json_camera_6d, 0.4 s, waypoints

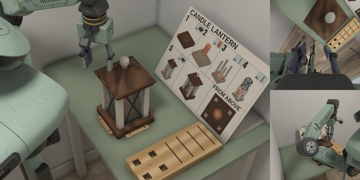R -105 -79 1098, 0 70 72, 95 22 -21, 56. Base. Camera 1855, 0 -70 -72
{"arm": {"position": [-0.105, -0.079, 1.098], "rotation": [0.307, -0.682, 0.664, 0.952, 0.222, -0.212], "gripper": 0.056}, "base": [0.000, 0.000, 0.000]}

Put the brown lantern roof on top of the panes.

{"done": true}
